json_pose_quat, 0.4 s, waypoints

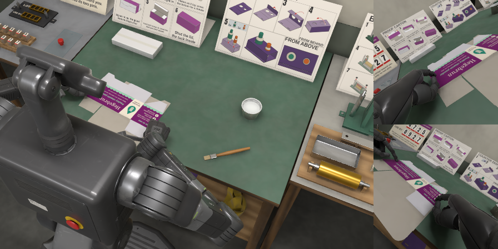R 358 10 797, 12 23 -97, 97 19 17, 0, tips 33 78 94, 29 111 121, 6 41 64, -9 37 59, -22 37 54. L 417 331 797, 12 -22 -97, -97 20 -17, 0, tips 33 -78 95, 29 -111 121, 5 -40 64, -10 -37 59, -22 -38 55. Base. Camera -319 -427 1976, 54 24 -81, 42 -91 1
{"right": {"position": [0.358, 0.010, 0.797], "rotation": [0.026, -0.623, -0.771, -0.128], "gripper": 0.000, "thumb": [0.033, 0.078, 0.094], "index": [0.029, 0.111, 0.121], "middle": [0.006, 0.041, 0.064], "ring": [-0.009, 0.037, 0.059], "little": [-0.022, 0.037, 0.054]}, "left": {"position": [0.417, 0.331, 0.797], "rotation": [0.021, 0.621, -0.773, 0.125], "gripper": 0.000, "thumb": [0.033, -0.078, 0.095], "index": [0.029, -0.111, 0.121], "middle": [0.005, -0.040, 0.064], "ring": [-0.010, -0.037, 0.059], "little": [-0.022, -0.038, 0.055]}, "base": [0.000, 0.000, 0.000]}

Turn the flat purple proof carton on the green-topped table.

{"right": {"position": [0.378, -0.001, 0.793], "rotation": [0.024, -0.622, -0.773, -0.122], "index": [0.028, 0.108, 0.122], "ring": [-0.009, 0.038, 0.059], "little": [-0.022, 0.038, 0.054]}, "left": {"position": [0.399, 0.325, 0.794], "rotation": [0.025, 0.622, -0.773, 0.120], "index": [0.028, -0.108, 0.123], "middle": [0.005, -0.041, 0.064]}, "base": [0.000, 0.000, -0.001]}
